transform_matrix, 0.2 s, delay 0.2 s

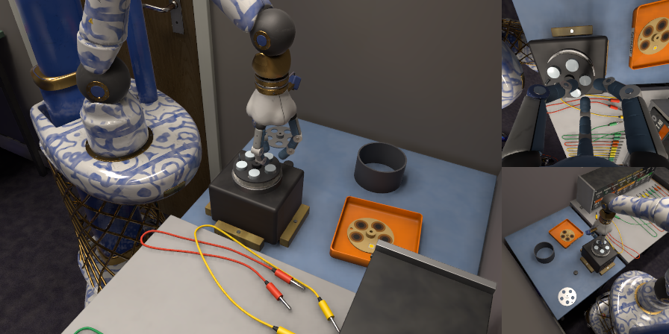R 416 165 955, 0 0 -100, 98 -22 0, 28, tips 0 -21 146, 20 11 147, -19 11 146. Base. Camera 921 -311 1516, -58 49 -65, 65 76 -1
matrix: 0.216 0.976 0.005 0.416 0.976 -0.216 0.001 0.165 0.002 0.005 -1.000 0.955; gripper: 0.028; thumb: 0.000 -0.021 0.146; index: 0.020 0.011 0.147; middle: -0.019 0.011 0.146
base: 0.000 0.000 0.000

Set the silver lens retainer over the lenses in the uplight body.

matrix: 0.216 0.976 0.003 0.416 0.976 -0.216 0.000 0.165 0.000 0.003 -1.000 0.960; gripper: 0.032; thumb: 0.000 -0.027 0.148; index: 0.023 0.014 0.148; middle: -0.023 0.014 0.148
